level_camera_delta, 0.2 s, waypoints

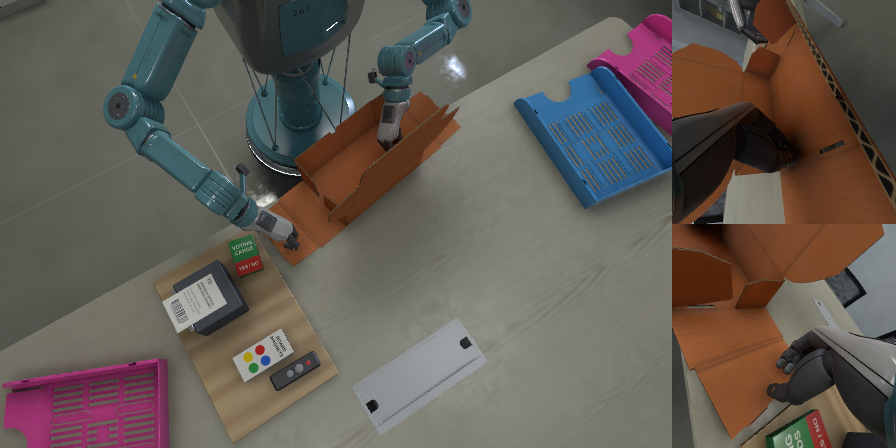R -130 970 312, 0 100 0, 92 0 -40, 26, tips 14 26 125, 21 67 126, 4 67 125. L 160 976 547, 40 89 -20, 42 2 91, 0, tips 13 -39 124, 19 -49 124, 3 -52 125. Base. Camera 1744, 0 94 33, 100 0 0

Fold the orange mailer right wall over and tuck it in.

R503467522500492499525t500484500i500513500m500513501 L501510501502500500500t506469486i501515492m502511494 B500500500
